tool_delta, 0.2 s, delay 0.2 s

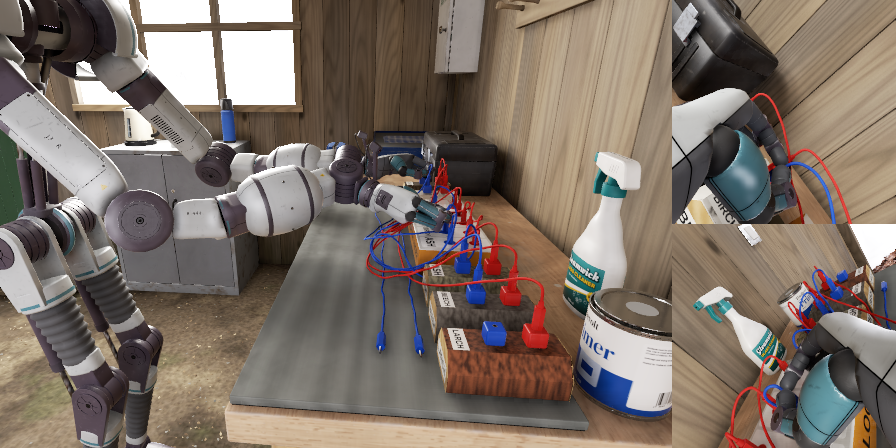R 242 274 816, 94 34 3, 4 -1 -100, 0, tips 25 47 133, 28 66 136, 8 55 88. L 275 255 1153, 71 20 -67, -69 0 -73, 0, tips 25 -47 133, 28 -66 135, 9 -54 89. Base. Camera 377, 0 33 94, 100 0 0

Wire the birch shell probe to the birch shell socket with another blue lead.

R486501504500499500500t500509496i502491495m500500498 L485500503500499500501t500495498i501506497m500500499 B500500500
